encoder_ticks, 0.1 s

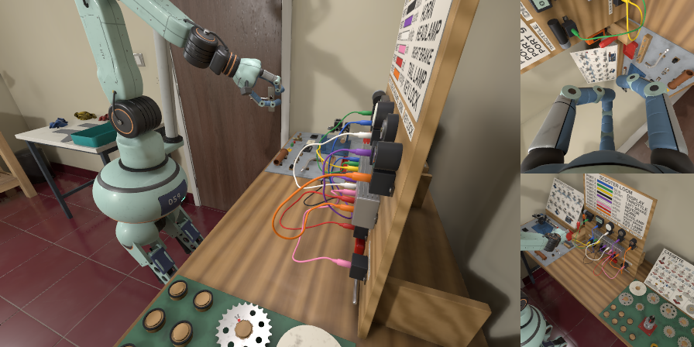R joints -4 -16 136 -83 -26 -60, 429 143 1177, 70 50 -51, -71 49 -50, 19, tips 0 4 132, 21 12 146, -21 12 146. Torso joints 268. Base. Camera 658 -554 1305, -35 80 -48, 92 38 -4
2000,1864,3597,1100,1749,1360,19,0,4,132,21,12,146,-21,12,146,268,0,0,2048

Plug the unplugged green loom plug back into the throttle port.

2001,1864,3597,1099,1748,1360,87,0,-57,147,50,29,147,-48,28,147,268,0,0,2048
